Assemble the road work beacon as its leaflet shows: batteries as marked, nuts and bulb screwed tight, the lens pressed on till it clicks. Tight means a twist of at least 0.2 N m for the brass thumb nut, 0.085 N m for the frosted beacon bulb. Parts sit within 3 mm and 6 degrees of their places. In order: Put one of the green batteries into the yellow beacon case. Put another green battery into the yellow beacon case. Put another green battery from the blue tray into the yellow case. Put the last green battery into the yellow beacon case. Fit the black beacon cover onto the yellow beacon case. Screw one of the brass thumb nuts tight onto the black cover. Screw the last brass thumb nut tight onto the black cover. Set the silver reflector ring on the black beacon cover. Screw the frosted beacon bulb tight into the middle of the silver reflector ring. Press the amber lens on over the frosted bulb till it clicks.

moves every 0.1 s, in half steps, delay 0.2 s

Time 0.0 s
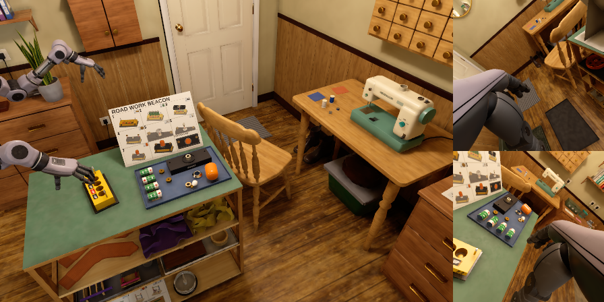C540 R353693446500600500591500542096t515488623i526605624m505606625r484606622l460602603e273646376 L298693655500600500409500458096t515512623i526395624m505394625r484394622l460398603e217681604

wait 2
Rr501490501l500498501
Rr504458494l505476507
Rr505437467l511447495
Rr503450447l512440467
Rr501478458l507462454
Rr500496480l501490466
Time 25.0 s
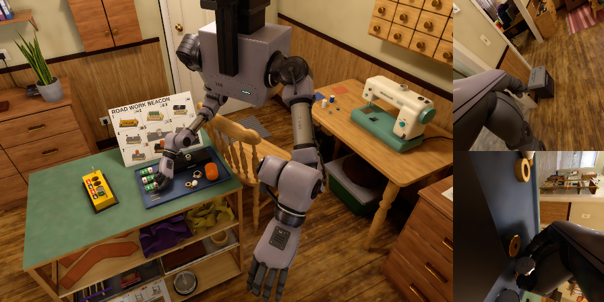C540 R407756498429565473542508409026t514525624i522566626m505567625r489540559l473538554e480691587 L516663342500600500557500582096t515512623i526395624m505394625r484394622l460398603e555669416

hold
hold
R498482501r500501499l500501499
R498464499
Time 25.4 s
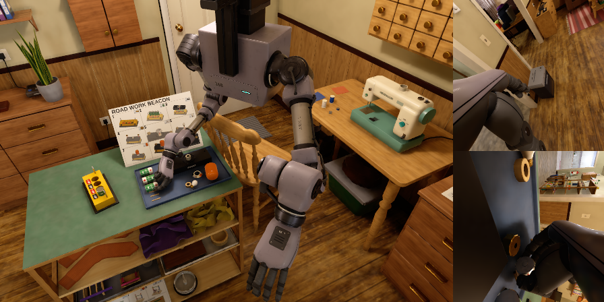C540 R407756498429565473542508410026t514526624i522566626m505567625r488541557l473539552e480691587 L516663342500600500557500582096t515512623i526395624m505394625r484394622l460398603e555669416

R494454491501504496500
R491456482501508489500
R484462471501512481500
R480468462500516477500
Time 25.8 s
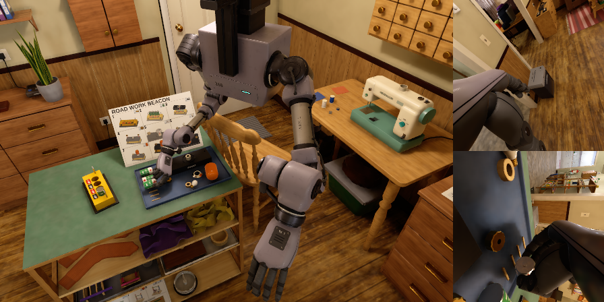C540 R406748497431568475540507409026t514526624i522566626m505567625r488542556l472540551e480691587 L516663342500600500557500582096t515512623i526395624m505394625r484394622l460398603e555669416

R474474457499518473500
R473480453500520469500
R471480454500520467500
R471478454499520465500
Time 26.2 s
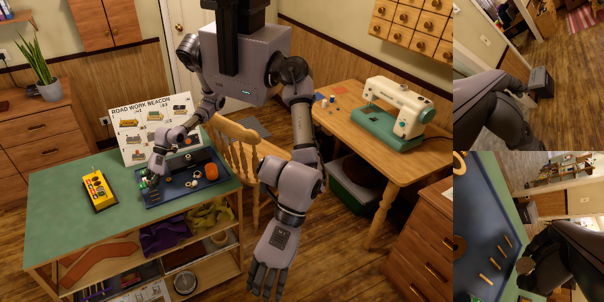C540 R401743489442580483529501404026t514526624i522566626m505567625r488542556l472540551e474696579 L516663342500600500557500582096t515512623i526395624m505394625r484394622l460398603e555669416

R470476456499518465500
R466476457499518465500
R463474460499518465500
R460472467500516467500
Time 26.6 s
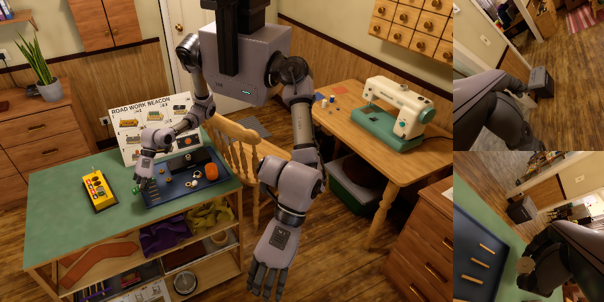C540 R396739480462592489515494401026t514525624i522566626m505567625r488542556l472540551e460700569 L516663342500600500557500582096t515512623i526395624m505394625r484394622l460398603e555669416

R456470472500516467500
R450466476499516465500
R445464481499516465500
R441462489501516465500
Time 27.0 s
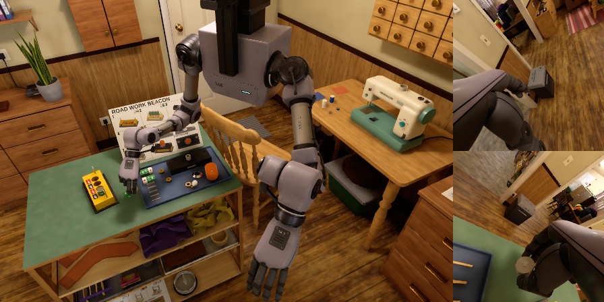C540 R388733474485599492501492400026t514525624i522566626m505567625r488542556l472540551e441699564 L516663342500600500557500582096t515512623i526395624m505394625r484394622l460398603e555669416

R434460499501518465500
R427456507499518465500
R426456517498520468500
R424456524498520468500
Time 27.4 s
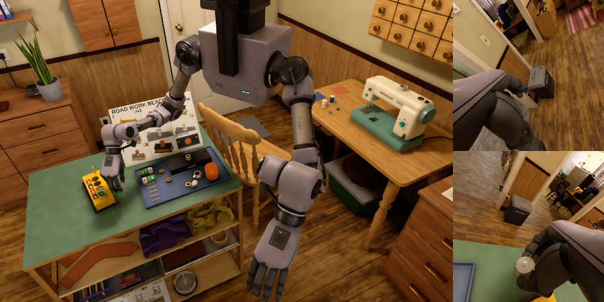C540 R375725473510599493487494401026t514525624i522566626m505567625r488542556l472540551e420691564 L516663342500600500557500582096t515512623i526395624m505394625r484394622l460398603e555669416

R423464537496522468500
R419474544494522469500t504523493r500501499
R424496551494522469500
R432514549492522471500
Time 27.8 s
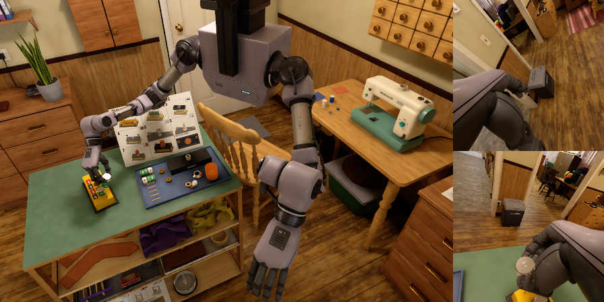C540 R360717480531594487471497404026t514525624i522566626m505567625r488543556l472540551e403677571 L516663342500600500557500582096t515512623i526395624m505394625r484394622l460398603e555669416

R437534545490524471500
R444544539489524472500
R456550528490522476500
R464550520491520480500
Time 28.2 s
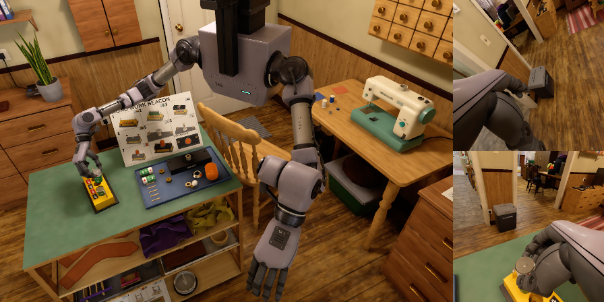C540 R347723488548584475455498411026t514525624i522566626m505567625r488543555l472540551e398671571 L516663342500600500557500582096t515512623i526395624m505394625r484394622l460398603e555669416

R474550513495514487500
R484548508496510493500
R494530502
R498510501500502500500
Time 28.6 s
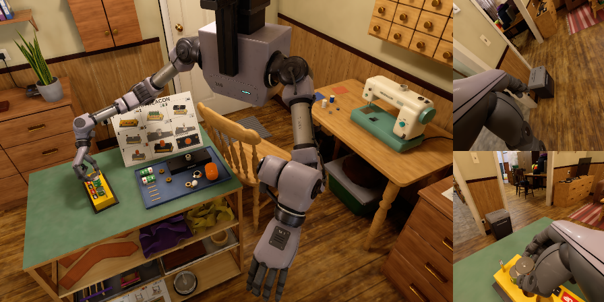C540 R342733491553577465446499416026t514525624i522566626m505566625r488543555l472540551e397673564 L516663342500600500557500582096t515512623i526395624m505394625r484394622l460398603e555669416

R498500501
hold
hold
R500500500
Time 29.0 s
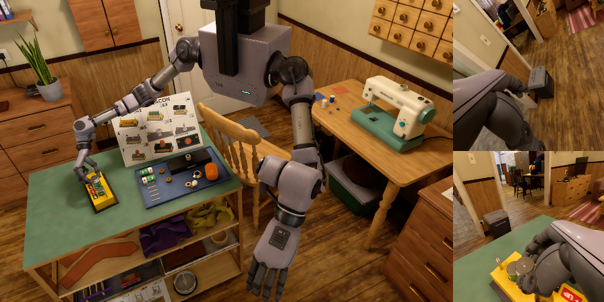C540 R342734491553577464445499417026t514525624i522566626m505566625r488543555l472540551e397673563 L516663342500600500557500582096t515512623i526395624m505394625r484394622l460398603e555669416

R500504500499500498500
R500506500
R500508500
R500508500
R498510501
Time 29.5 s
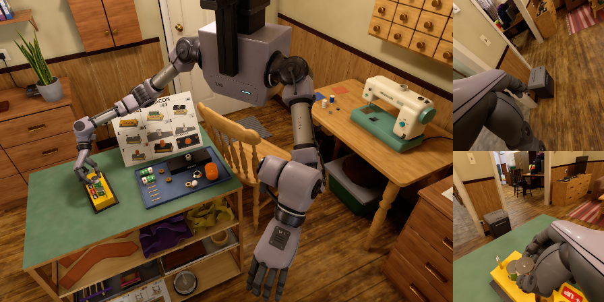C540 R342735491554576464445500417026t514525624i522566626m505566625r488543555l472540551e397674562 L516663342500600500557500582096t515512623i526395624m505394625r484394622l460398603e555669416

R498510501
R500508500
hold
hold
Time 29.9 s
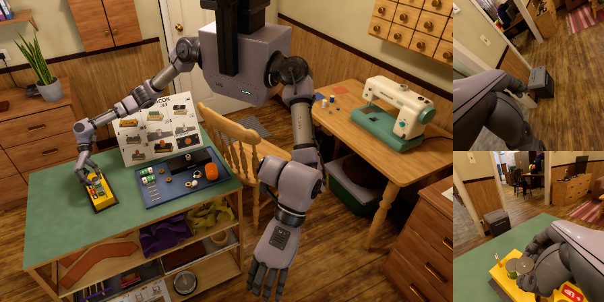C540 R342737491554576464445500417026t514525624i522566626m505566625r488543555l472540551e397674560 L516663342500600500557500582096t515512623i526395624m505394625r484394622l460398603e555669416

hold
R498510501
R498520501
R499524498
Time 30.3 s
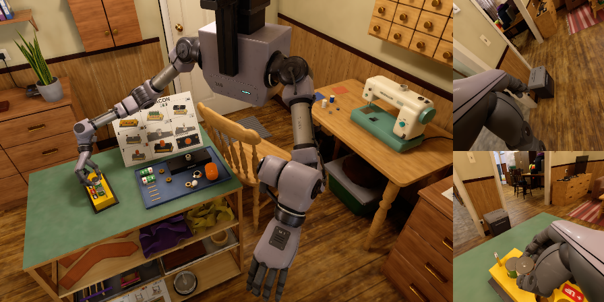C540 R342738491554576464445500417026t514525624i522566626m505566625r488543555l472540551e397674559 L516663342500600500557500582096t515512623i526395624m505394625r484394622l460398603e555669416

R500524500
R498522501
R500522500
R500514500
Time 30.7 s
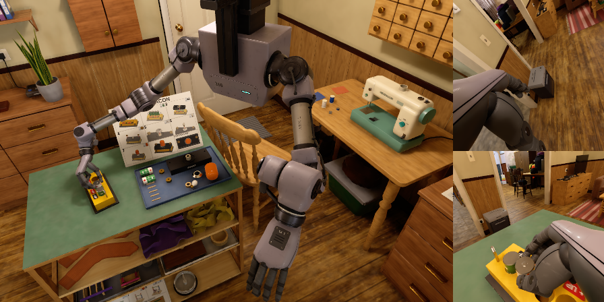C540 R342743491554576464445500417026t514525624i522566626m505566625r488543555l472540551e397674554 L516663342500600500557500582096t515512623i526395624m505394625r484394622l460398603e555669416

hold
R498500501502500499500
hold
R500500500
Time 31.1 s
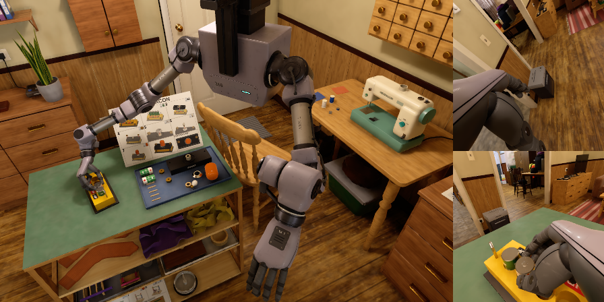C540 R342745491554576464445500417026t514525624i522566626m505566625r488543555l472540551e396674552 L516663342500600500557500582096t515512623i526395624m505394625r484394622l460398603e555669416

Rt503517496i499489497m500493498
Rt501506499i500496499m500498499
Rt500499500i500501500m500501500
hold
Ri500501500m500501500
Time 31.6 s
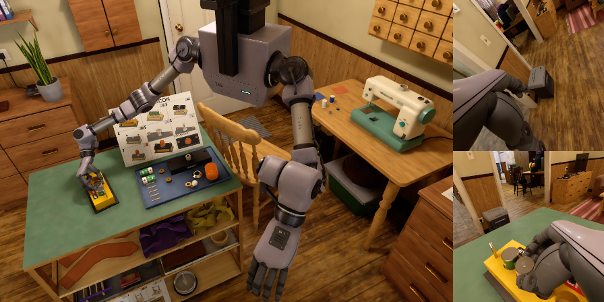C540 R341745491554576464445500417029t514523625i522568626m505568625r488543555l472540551e396674552 L516663342500600500557500582096t515512623i526395624m505394625r484394622l460398603e555669416

Rt500499500i500501500m500501500
R500496500t500497500i500503500m500503500
R502476499t500494499i501507499m500507500r500499503l500499502
R504454501500496500500t500495500i501507499r500497506l500498505
R516446504500490500500t501498500i500504499m500503500r500497507l501498506
R528450503502484499500i500501500r500498506l500499505
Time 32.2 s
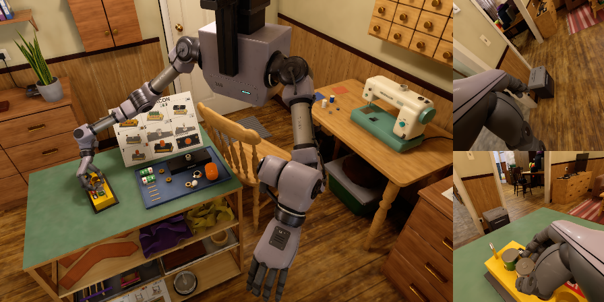C540 R342742491554576465445500416038t514519624i523573626m505573625r488542557l472539552e397674557 L516663342500600500557500582096t515512623i526395624m505394625r484394622l460398603e555669416

R543462505502476499500r500500504l500500503
R552470507502470499500r500500503l500500502
R558482508503466497500m500501500
R560490509504462499500
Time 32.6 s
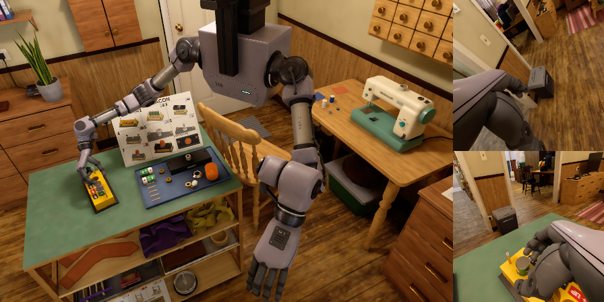C540 R349733492558577474457501410041t515518624i523575625m505575625r489540564l473538558e398674565 L516663342500600500557500582096t515512623i526395624m505394625r484394622l460398603e555669416

R561498511504462499500
R561502513504462499500
R560508515504462499500
R560512515504462499500
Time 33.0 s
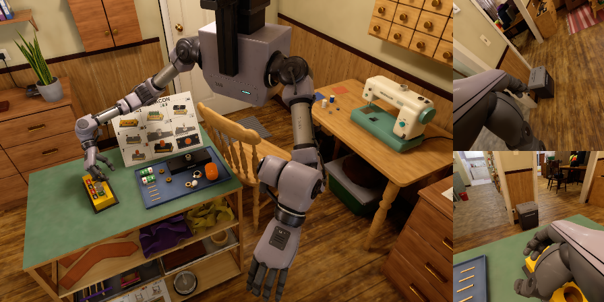C540 R361731495563577492482504402042t515518624i523575625m505575625r489540566l473538559e400675566 L516663342500600500557500582096t515512623i526395624m505394625r484394622l460398603e555669416

R558518516504462499500
R558522516504462499500
R554528517502462499500
R554534517501462498500
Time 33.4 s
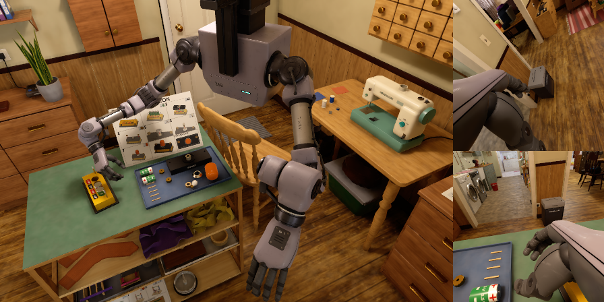C540 R374734499562577511509507401042t515518624i523575625m505576625r489540566l473538559e403679564 L516663342500600500557500582096t515512623i526395624m505394625r484394622l460398603e555669416

R555544519501462498500
R552546517504464499500
R532530510502478499500
R511512503
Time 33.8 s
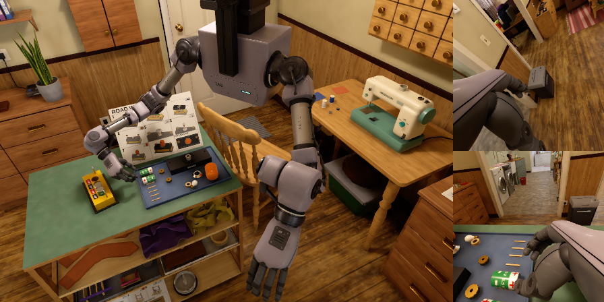C540 R385742504558577528535508407042t515518624i523575625m505576625r489540566l473538559e409685559 L516663342500600500557500582096t515512623i526395624m505394625r484394622l460398603e555669416

hold
hold
R504518501502500501500
R509536504502498501500
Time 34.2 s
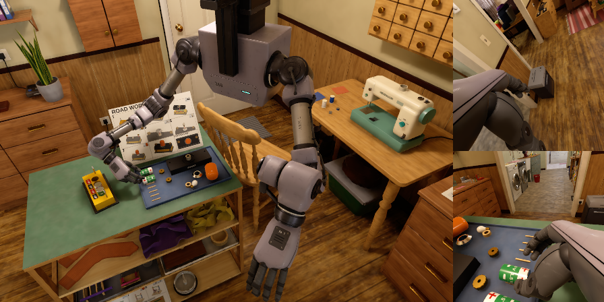C540 R387744505556576532541508409042t515518624i523575625m505576625r489540566l473538559e410686557 L516663342500600500557500582096t515512623i526395624m505394625r484394622l460398603e555669416

R512544505
R509540504
R505532503
R505522503t500502500i500498500m500499500
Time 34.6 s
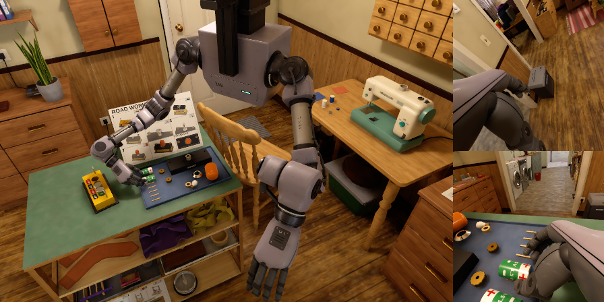C540 R389751506556576534542509410042t515518624i523575625m505576625r489540566l473538559e412688554 L516663342500600500557500582096t515512623i526395624m505394625r484394622l460398603e555669416

R502512501t500505500i500495500m500495500
R501504502501502502500t500505500i500495500
Rt500505500i499495500m500496500
R499500502500500500500t500504500i499495500m500496500
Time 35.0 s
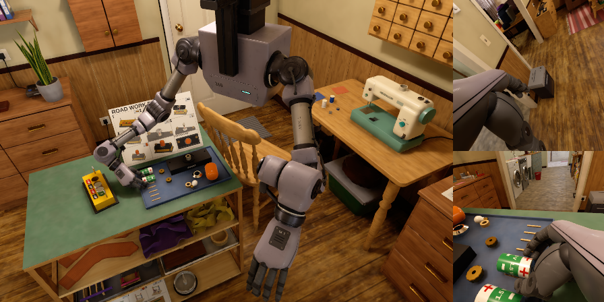C540 R390755506555576533542509410036t515521624i523572625m505573625r489540566l473538559e413688553 L516663342500600500557500582096t515512623i526395624m505394625r484394622l460398603e555669416

Rt500504500i499495500m500496500
R500500500t500499500i500499500m500496501
Rt500505499i500496499m500499500
Rt501513497i499492498m500496498r500500498l500500498
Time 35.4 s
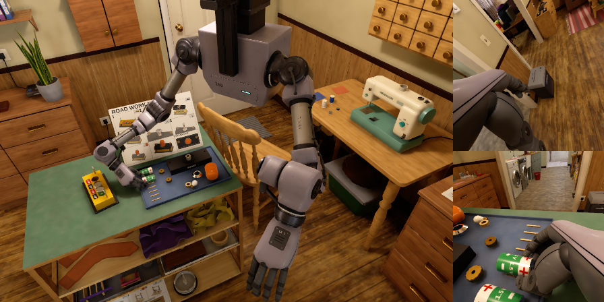C540 R390755506555576533542509410029t515524625i522569626m505569626r489540566l473538559e413688553 L516663342500600500557500582096t515512623i526395624m505394625r484394622l460398603e555669416

Rt502522494i499489497m500493497r500500497
Rt502522493i499488496m500491496l500500497
Ri499487496m500490496r500500497
Rr500500497l500500498
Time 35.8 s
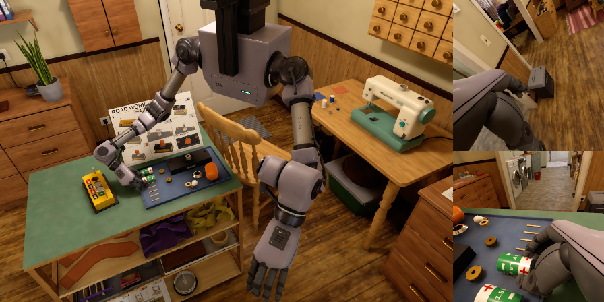C540 R390755506555576533542509410026t515527624i522568625m505569625r489540563l473538556e413688553 L516663342500600500557500582096t515512623i526395624m505394625r484394622l460398603e555669416

R500496500l500500498
R500482500r500500497l500500498
R496464501501500502500
R489450499500502506500r500501497l500501498
R481442499501506510500
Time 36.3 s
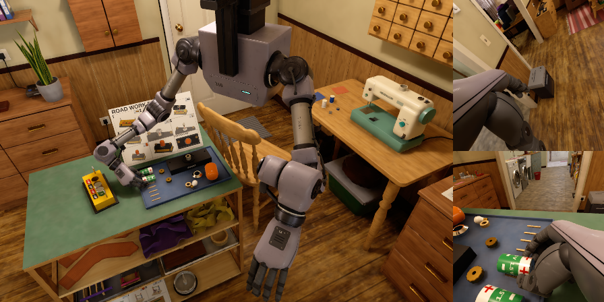C540 R390753506555576533542509410026t515527624i522568625m505568625r489540559l473538554e412688556 L516663342500600500557500582096t515512623i526395624m505394625r484394622l460398603e555669416

R466438497502510516500
R455440495502514522500r500501499l500501499
R447442495503516526500
R441442497504516530500
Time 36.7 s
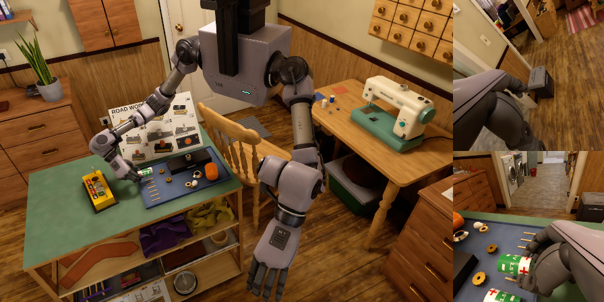C540 R384741506549581532536514408026t515527624i522568625m505568625r488541557l473539552e409684565 L516663342500600500557500582096t515512623i526395624m505394625r484394622l460398603e555669416

R440448499504516532500r500501499l500501499
R440454499505516534500
R443460503505516534500
R447464504507516533500
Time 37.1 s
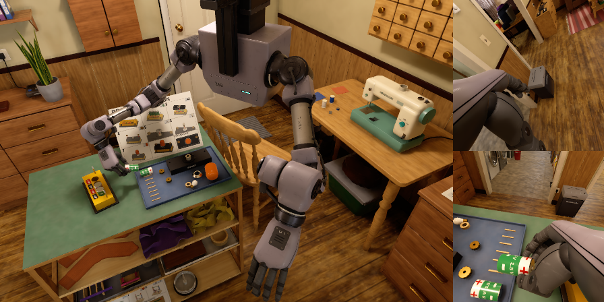C540 R372730505533590529521523405026t515527624i522568625m505568625r488542556l472540551e404677573 L516663342500600500557500582096t515512623i526395624m505394625r484394622l460398603e555669416

R452470506509516533500
R458476505509514533500
R461482502511512534500
R464486495511512534500
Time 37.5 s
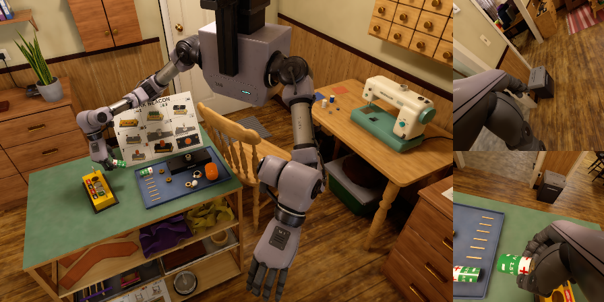C540 R360723506514594531503531405026t515527624i522568625m505568625r488543555l472540551e402673576 L516663342500600500557500582096t515512623i526395624m505394625r484394622l460398603e555669416

R459490486509514533500
R456492481505514534500
R453496479503514536500
R453500479501514537500
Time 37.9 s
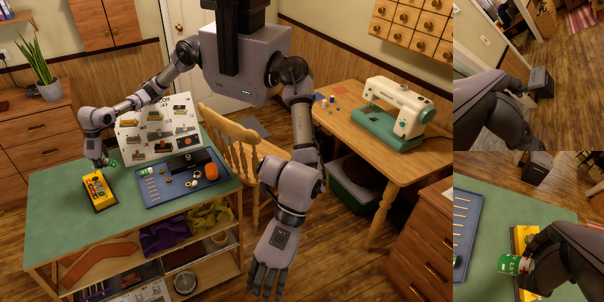C540 R351721505495593537486536408026t515527624i522568625m505568625r488543555l472540551e405679571 L516663342500600500557500582096t515512623i526395624m505394625r484394622l460398603e555669416

R457504484501514535500
R461506492499514535500
R468510498499514535500
R474514505499514535500
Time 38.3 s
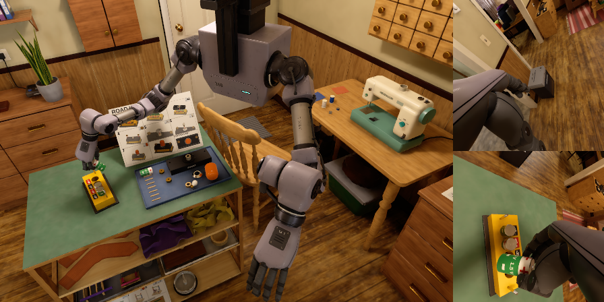C540 R341720501476589539467530410026t515527624i522568625m505568625r488543555l472540551e411685564 L516663342500600500557500582096t515512623i526395624m505394625r484394622l460398603e555669416

R478518510499512537500
R483520513499510537500
R489526513498510538500
R495530512497508536500
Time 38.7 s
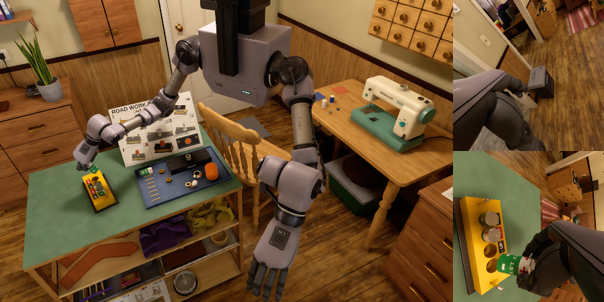C540 R334723503458581541453518414026t515527624i522568625m505568625r488543555l472540551e419691563 L516663342500600500557500582096t515512623i526395624m505394625r484394622l460398603e555669416

R499534513498504532500
R501538512499502529500
R500542508499500521500
R501542504499500513500
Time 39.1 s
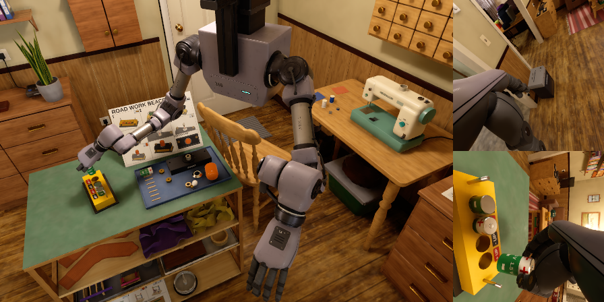C540 R333728505442570541445504416026t515527624i522568625m505568625r488543555l472540551e428695565 L516663342500600500557500582096t515512623i526395624m505394625r484394622l460398603e555669416

R501526502500500506500
R501510502
hold
hold
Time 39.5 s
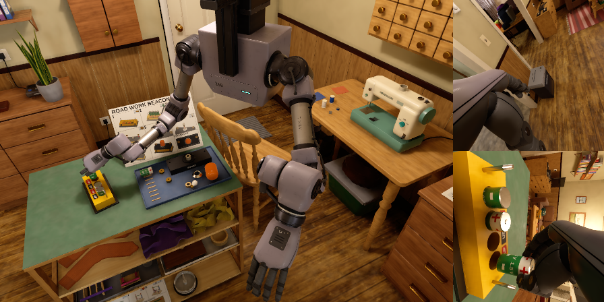C540 R333735506436565541445499416026t515527624i522568625m505568625r488543555l472540551e431696564 L516663342500600500557500582096t515512623i526395624m505394625r484394622l460398603e555669416

R502504499498500501500
R504508499498500499500t503521494
R504510499
R499506498
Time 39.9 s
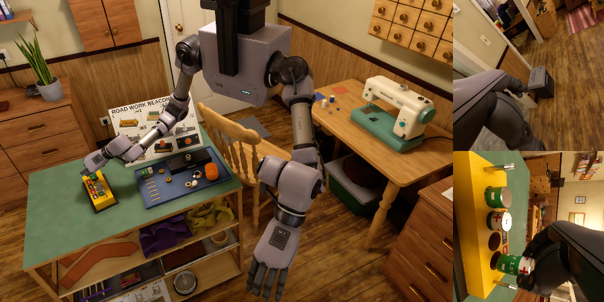C540 R333735506436565541445499416026t515527624i522568625m505568625r488543555l472540551e432696564 L516663342500600500557500582096t515512623i526395624m505394625r484394622l460398603e555669416

R499504498
hold
hold
hold
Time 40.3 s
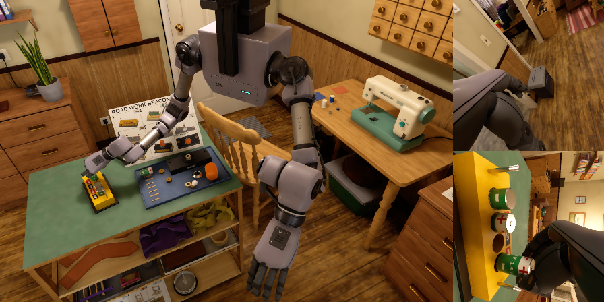C540 R333737506437566541445499416026t516527624i522568625m505568625r488543555l472540551e432696564 L516663342500600500557500582096t515512623i526395624m505394625r484394622l460398603e555669416

hold
R500502500
R500506500
R500510500
R500514500
R500520500
